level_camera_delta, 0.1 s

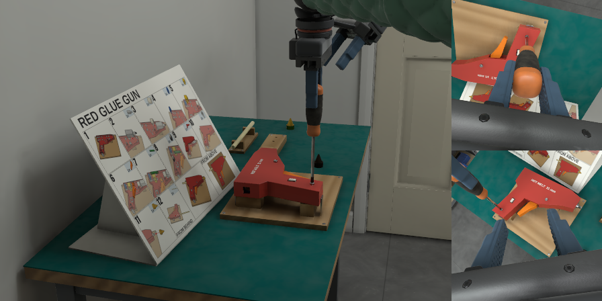R 219 305 1307, -61 71 -36, -46 5 89, 50. L 158 341 1154, 1 100 0, -32 0 -95, 28. Base. Camera 594, -1 36 93, 100 3 0

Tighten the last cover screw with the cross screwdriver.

R500500500500500500500 L501502500500559500488 B500500500
